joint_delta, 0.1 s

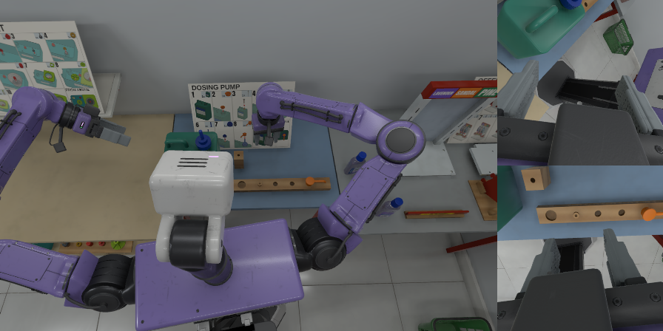R joints 139 46 48 113 -35 -90 78, 456 -200 287, 0 1 -100, -1 -100 -1, 54. L joints 146 60 40 94 12 -98 -4, 469 230 411, -14 -73 -67, -75 -36 55, 94. Torso joints 799. Base. Camera -22 -57 1096, 43 -8 -90, -18 -98 0

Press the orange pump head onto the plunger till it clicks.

R458644492566393466243500 L501500500500500500501500 B500500500
